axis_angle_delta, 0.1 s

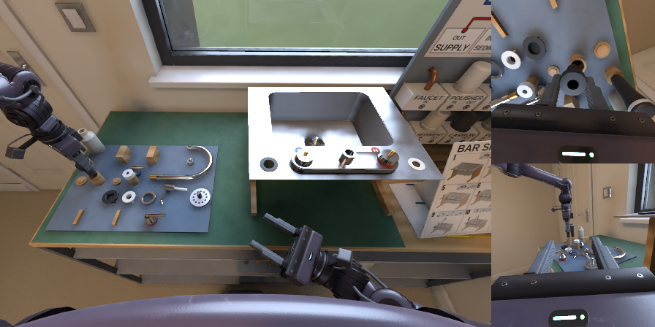R 288 -36 184, 46 86 19, 88 -47 0, 57. L 523 508 121, 0 1 -100, 50 87 1, 38. Base. Head 0 53. Camera 128 2 647, 60 0 -80, 0 -100 0

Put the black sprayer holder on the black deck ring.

right position: 0.0 0.0 0.0; rotation: 0.97 0.23 -0.11 0.1
left position: -0.4 -2.9 2.2; rotation: -0.17 0.98 0.10 0.2; gripper: 0.0
base: 0.0 0.0 0.0
